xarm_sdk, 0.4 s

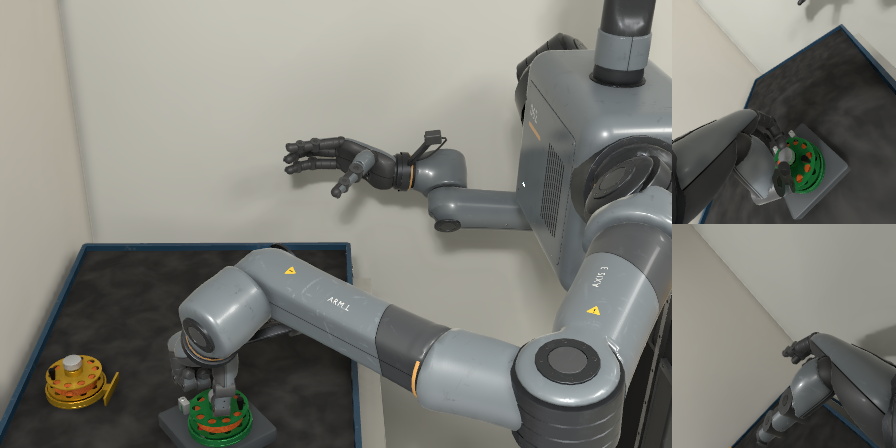R 422 -245 166, 81 58 -6, 58 -79 21, 96, tips 17 -13 122, 29 106 123, 6 107 125, -18 107 121. L 566 184 64, 1 1 -100, -40 92 0, 7, tips 17 -30 107, 25 -63 108, 6 -44 72, -13 -40 64. Base. Camera 471 1053 783, -6 -87 -48, -100 6 0
right.set_servo_cartesian([422.3, -245.0, 165.9, 106.8, -77.2, 109.0])
right.set_gripper_position(850)
right.move_thumb(16.8, -12.7, 121.9)
right.move_index(29.1, 106.0, 123.5)
right.move_middle(5.6, 107.0, 124.6)
right.move_ring(-18.0, 106.8, 121.1)
left.set_servo_cartesian([565.6, 183.6, 63.9, 179.7, 0.6, -156.7])
left.set_gripper_position(65)
left.move_thumb(16.9, -29.8, 106.7)
left.move_index(25.5, -63.3, 108.4)
left.move_middle(5.6, -44.1, 72.1)
left.move_ring(-13.2, -40.3, 63.8)
base.move(0.0, 0.0, 0.0)

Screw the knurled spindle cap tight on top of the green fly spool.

right.set_servo_cartesian([422.1, -244.4, 166.2, 106.6, -77.2, 109.1])
left.set_servo_cartesian([564.5, 180.7, 65.2, 179.7, 0.4, -205.5])
left.set_gripper_position(0)
left.move_thumb(18.1, -37.0, 104.7)
left.move_index(24.5, -53.5, 104.7)
left.move_middle(5.6, -44.1, 67.1)
left.move_ring(-13.2, -40.4, 58.8)
